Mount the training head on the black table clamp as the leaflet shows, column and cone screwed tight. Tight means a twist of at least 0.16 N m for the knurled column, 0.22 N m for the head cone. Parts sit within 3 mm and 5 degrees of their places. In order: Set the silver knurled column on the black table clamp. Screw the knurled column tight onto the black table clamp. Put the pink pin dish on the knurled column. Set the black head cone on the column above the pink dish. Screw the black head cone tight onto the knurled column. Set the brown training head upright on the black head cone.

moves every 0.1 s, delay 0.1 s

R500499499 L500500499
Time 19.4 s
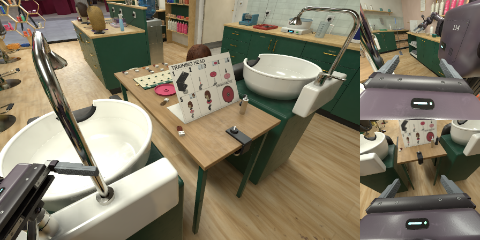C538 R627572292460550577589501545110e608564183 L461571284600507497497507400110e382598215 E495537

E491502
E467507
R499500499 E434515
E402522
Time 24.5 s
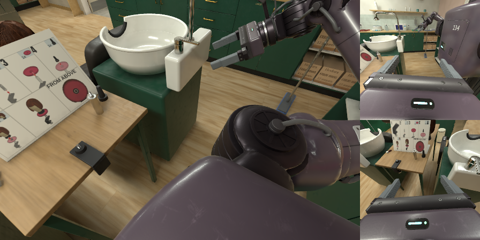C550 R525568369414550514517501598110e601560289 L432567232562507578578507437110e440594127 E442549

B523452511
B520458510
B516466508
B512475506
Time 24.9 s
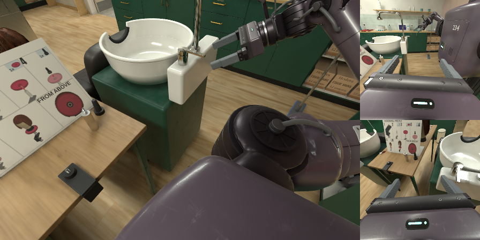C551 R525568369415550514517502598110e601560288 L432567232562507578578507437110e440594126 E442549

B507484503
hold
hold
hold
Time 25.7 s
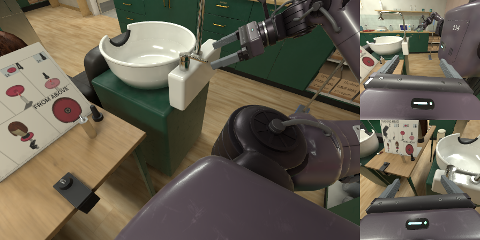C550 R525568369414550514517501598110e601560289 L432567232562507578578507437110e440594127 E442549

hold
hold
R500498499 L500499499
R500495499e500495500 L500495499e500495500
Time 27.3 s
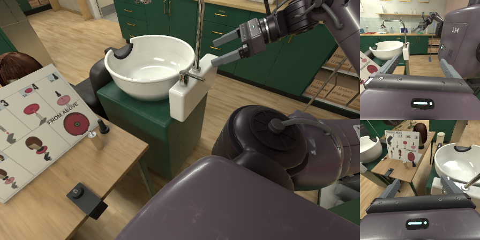C550 R525566369415550514517501598110e601559289 L432565232562507578578507437110e439594127 E442549

R500479499e500480500 L500480499e500480500
R500480499e500480500 L500480499e500480500
R500480499e500480500 L500480499e500480500
R501479499e500480500 L501479499e500480500
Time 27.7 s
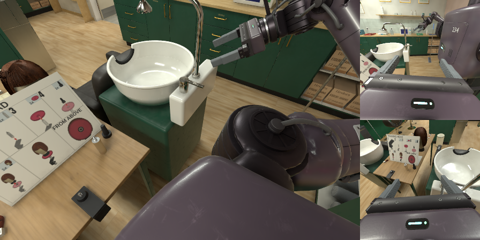C550 R525566369415550514517501598110e601559289 L432565232562507578578507437110e439594127 E442549

R501479499e500480500 L501479499e500480500
R501479499e500480500 L501480499e500480500
R500480499e500480500 L500481499e500480500
R500480499e500480500 L500480499e500480500
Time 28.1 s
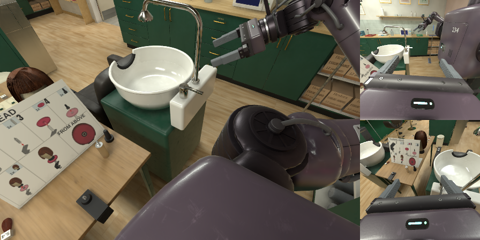C550 R525566369414550514517501598110e601559289 L432565232562507578578507437110e439594127 E442549

R500480499e500480500 L500480499e500479500
R501479499e500480500 L501479499e500479500
R501479499e500480500 L501479499e500479500
R501482499e500480499 L500482499e501479499
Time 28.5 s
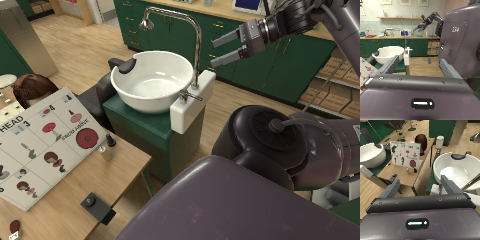C550 R525566369415550514517501598110e601558289 L432565232562507578578507437110e440593127 E442549

R500487499e500483498 L500487499e502480498
R500491499e500490499 L500492499e502487499
hold
hold
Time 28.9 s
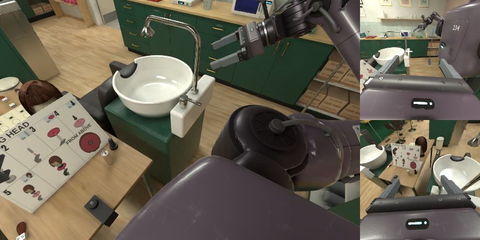C550 R525568369414550514517501598110e601560289 L432567232562507578578507437110e440594127 E442549

hold
hold
hold
E509501
E533504
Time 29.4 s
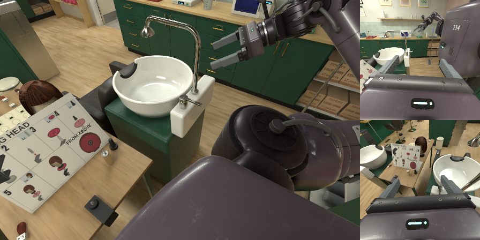C550 R526568369415550515518501598110e601560289 L432567232562507578578507437110e440594127 E442549

E566509
E599514
E623517
E634518
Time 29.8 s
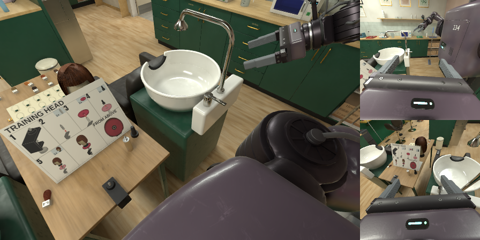C553 R566567356423550539546501589110e614559257 L436566253583507556556507417110e412593150 E459552

E629518
E611515
E580511
hold
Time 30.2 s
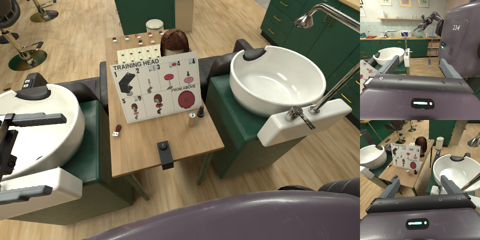C557 R621566305454550573585501552110e611558196 L457565284600507505505507400110e383592208 E490556

hold
hold
hold
hold
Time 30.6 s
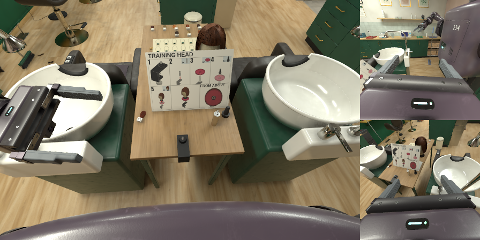C558 R628565292462550578590501543110e607557184 L462565289600507495494507400110e381591221 E497557

hold
hold
R493507503500500500460
R487516509
R480525515499499499500
